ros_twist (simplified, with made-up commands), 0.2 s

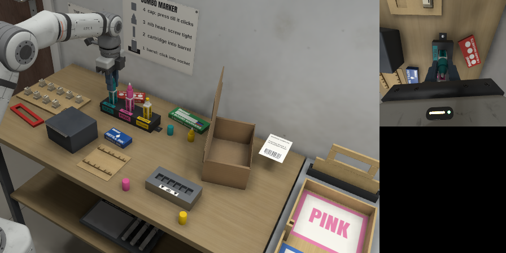R 664 -130 109, -1 -2 -100, 99 -13 -1, 22. Base. Camera -329 -614 819, 77 15 -63, 26 -96 9

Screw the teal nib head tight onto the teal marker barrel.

twist: {linear: {x: -0.001, y: -0.004, z: -0.001}, angular: {x: -0.01, y: -0.02, z: -2.09}}
gripper: {position: 0.016}
cmd_vel: {linear: {x: 0.000, y: 0.000}, angular: {z: 0.00}}
